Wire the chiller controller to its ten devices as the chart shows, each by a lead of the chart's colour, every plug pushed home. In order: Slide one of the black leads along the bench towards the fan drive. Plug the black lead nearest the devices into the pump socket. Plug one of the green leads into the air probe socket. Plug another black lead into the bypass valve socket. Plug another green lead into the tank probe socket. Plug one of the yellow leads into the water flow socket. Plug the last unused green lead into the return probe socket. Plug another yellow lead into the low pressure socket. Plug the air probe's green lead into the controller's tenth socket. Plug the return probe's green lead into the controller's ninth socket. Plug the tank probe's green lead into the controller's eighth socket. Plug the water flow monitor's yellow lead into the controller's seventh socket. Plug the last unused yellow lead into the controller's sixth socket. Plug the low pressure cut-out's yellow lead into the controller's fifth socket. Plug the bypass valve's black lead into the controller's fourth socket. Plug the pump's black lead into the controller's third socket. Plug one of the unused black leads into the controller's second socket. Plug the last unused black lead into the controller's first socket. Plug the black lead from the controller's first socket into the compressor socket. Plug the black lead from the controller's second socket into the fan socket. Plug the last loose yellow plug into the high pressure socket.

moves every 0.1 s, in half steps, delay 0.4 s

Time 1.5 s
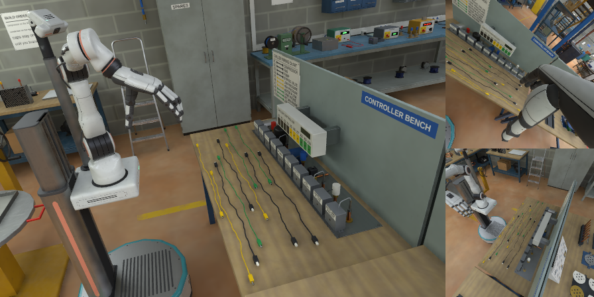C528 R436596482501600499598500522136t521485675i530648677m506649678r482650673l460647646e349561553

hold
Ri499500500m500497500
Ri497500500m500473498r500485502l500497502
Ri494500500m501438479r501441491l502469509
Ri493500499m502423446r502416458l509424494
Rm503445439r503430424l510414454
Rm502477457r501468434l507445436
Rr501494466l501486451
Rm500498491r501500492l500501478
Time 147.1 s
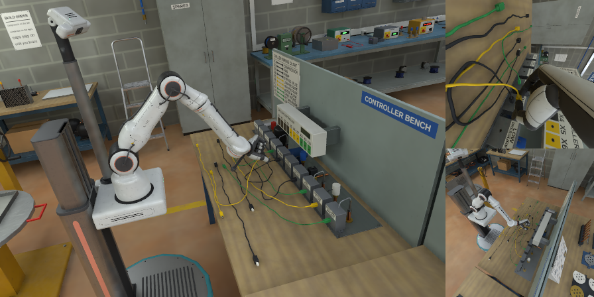C528 R543712598577561517478500598000t525551654i526581656m509565588r486562578l469560571e444585538

R514510483
R525520470
R537528460
R543536452t502508497i502490495m500500501r500499500
R546536452t501507498i501491496
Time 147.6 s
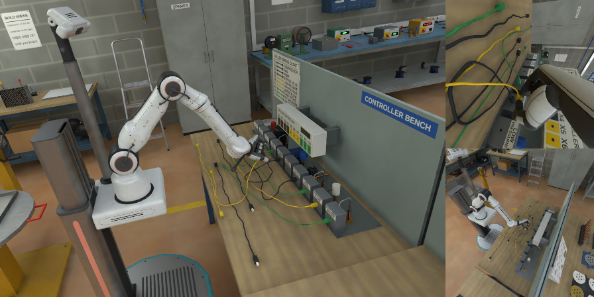C528 R544713597577561517478501598000t525551654i526581656m509565588r486562579l469560572e446586538

R539528463t501508497i502490495
R534518478t501507497i502492495
R528508489t501510496i502490494
R524502497t501509497i502491495
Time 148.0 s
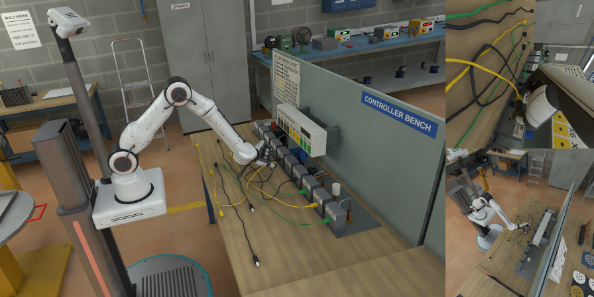C528 R552720588577561517478500598000t525551654i526581656m509565589r486561579l469560572e454594534

R518498500t501508497r500501500
R513498502t501507497i501492496
R507498502
R504498502
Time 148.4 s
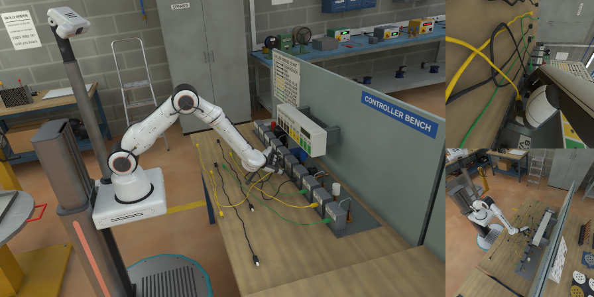C528 R560724584577561517478500598000t525551654i526581656m509565589r486561579l469560572e458599532

R504496502
R504496502
R503498500
R502498499
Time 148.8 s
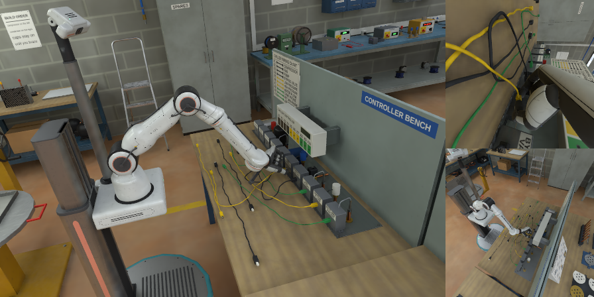C528 R563724584577561517478500598001t525551654i526581656m509565589r486562579l469560572e458600532

R503498497t501508497i502491495
hold
Rt501511496i502489494
Rt502513495i503487493
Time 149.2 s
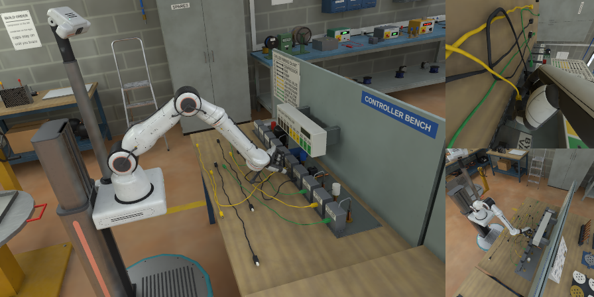C528 R564724585577561517478500598001t525551654i526581656m509565589r486562579l469560572e459600533

Rt502516493i503484491
R504498499t502517492i503482490
R507500499t502518491i503481488
R511498501i504481489
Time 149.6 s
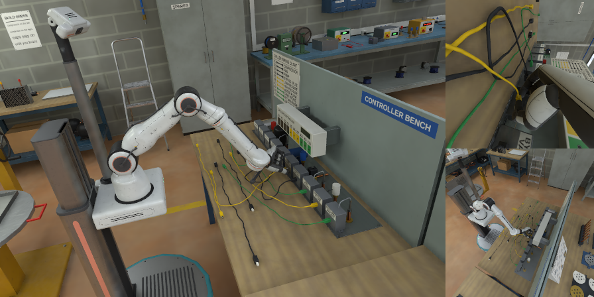C528 R564724585577561517478500598000t525551654i526581656m509565589r486562579l469560572e459601533

R514498501
R514498501
R517500501
R517500501
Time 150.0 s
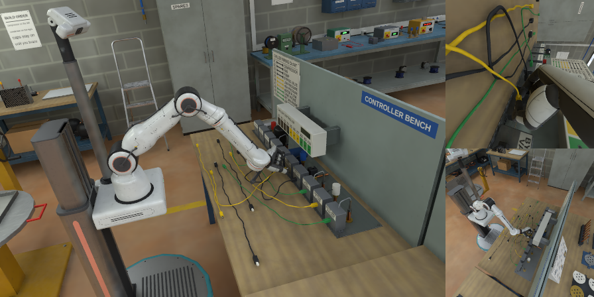C528 R564724585577561517478501598000t525551654i526581656m509565589r486562579l469560572e459601533

R518500500
R513498499
hold
hold
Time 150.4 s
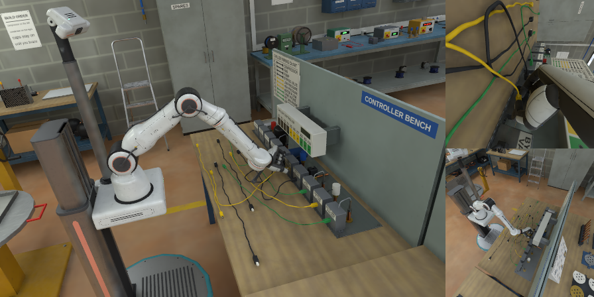C528 R566724585577561517478500598000t525551654i526581656m509565589r486562579l469560572e460602533

hold
R503498497
R500498497t501514494i503485492
Rt500505498i501495498
Rt500499500i500501500
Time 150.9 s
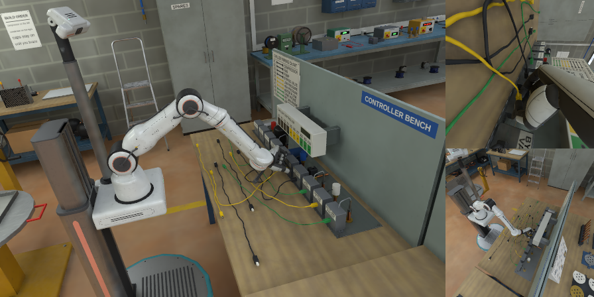C528 R567724586577561517478501598000t525551654i526581656m509565589r486562579l469560572e460603533

Rt500498500
Rt500498500i499502500
Rt500497500i500502500
Ri500502500
Ri500502500
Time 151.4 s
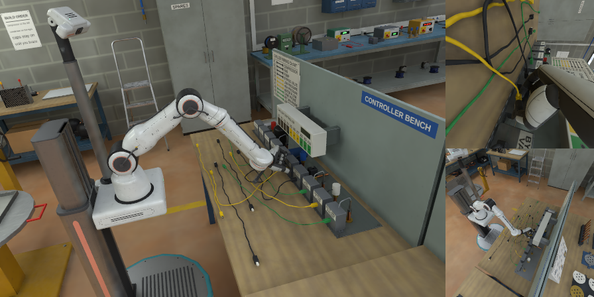C528 R567724586577561517478500598001t525551654i526582656m509565589r486562579l469560572e460603533

R499498498t500498500
R490498498i499501500
R480498496500500503500
R471498494t499501500m500498505r500499502l500499502
